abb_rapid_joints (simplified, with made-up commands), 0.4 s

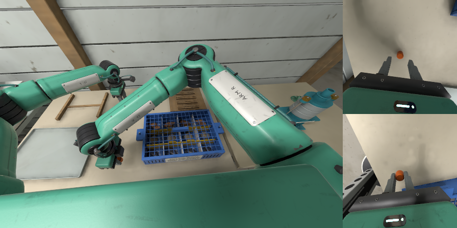R joints 97 -17 -106 103 -88 72 33, 297 206 67, 1 0 -100, 100 -6 1, 23. L joints 84 40 -93 86 -94 83 -47, 659 243 67, 0 0 -100, -100 5 0, 48. Torso joints 594. Base. Camera 128 -5 579, 61 -6 -79, -9 -100 0
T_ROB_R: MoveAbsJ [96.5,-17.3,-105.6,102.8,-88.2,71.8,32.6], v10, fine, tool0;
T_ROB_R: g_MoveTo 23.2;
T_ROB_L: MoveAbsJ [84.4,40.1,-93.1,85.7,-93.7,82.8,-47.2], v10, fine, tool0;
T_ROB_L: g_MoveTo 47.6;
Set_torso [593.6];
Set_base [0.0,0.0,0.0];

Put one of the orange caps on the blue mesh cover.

T_ROB_R: MoveAbsJ [101.7,-10.6,-99.0,109.3,-83.1,76.1,31.7], v200, fine, tool0;
T_ROB_R: g_MoveTo 13.8;
T_ROB_L: MoveAbsJ [84.5,40.0,-93.1,85.7,-93.8,82.9,-47.1], v10, fine, tool0;
